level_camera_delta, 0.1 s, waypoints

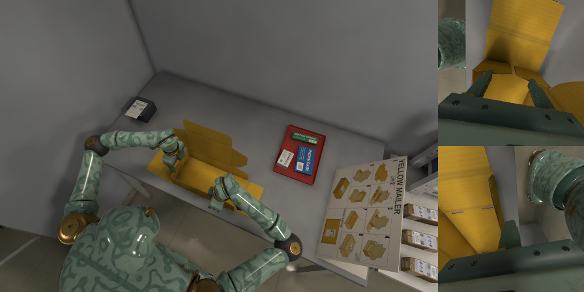R -56 933 282, -25 97 4, -33 -5 -94, 0. L -230 942 475, 1 100 1, 40 -2 91, 77. Base. Camera 1029, -3 86 51, 100 4 0

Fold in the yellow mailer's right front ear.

R551550476500492514501 L502513504499502500501 B500500500
